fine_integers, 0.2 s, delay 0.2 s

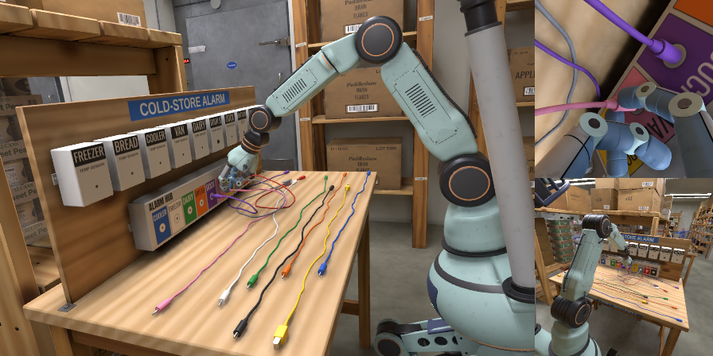R 614 -7 71, 57 1 -82, 82 2 57, 18, tips 0 28 103, 10 -3 140, -12 -3 141. Base. Camera 103 909 371, 37 -89 -26, -93 -36 -8
61392,-684,7130,18494,19013,5943,1803,0,2836,10257,970,-305,14041,-1215,-296,14120,0,0,0

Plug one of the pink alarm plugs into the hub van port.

60853,-711,7123,18462,18995,5965,2285,0,2855,10207,-1574,-309,12419,1336,-388,12605,20,-1,1
